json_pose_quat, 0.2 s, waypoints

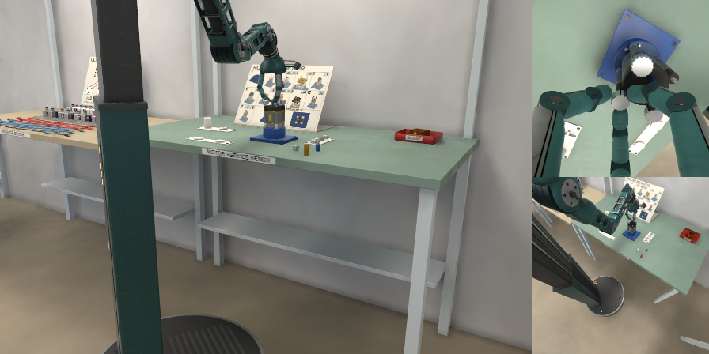R 465 359 1003, 0 0 -100, -86 -51 0, 21, tips 0 -20 152, 16 9 152, -16 9 152. Base. Camera -227 -1204 1166, 38 89 -26, 92 -39 0
{"arm": {"position": [0.465, 0.359, 1.003], "rotation": [0.001, -0.870, 0.493, -0.002], "gripper": 0.021, "thumb": [0.000, -0.020, 0.152], "index": [0.016, 0.009, 0.152], "middle": [-0.016, 0.009, 0.152]}, "base": [0.000, 0.000, 0.000]}

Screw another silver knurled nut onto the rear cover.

{"arm": {"position": [0.465, 0.359, 1.002], "rotation": [0.002, -0.871, 0.491, 0.000], "gripper": 0.018, "thumb": [0.000, -0.018, 0.151], "index": [0.014, 0.008, 0.151], "middle": [-0.013, 0.007, 0.150]}}
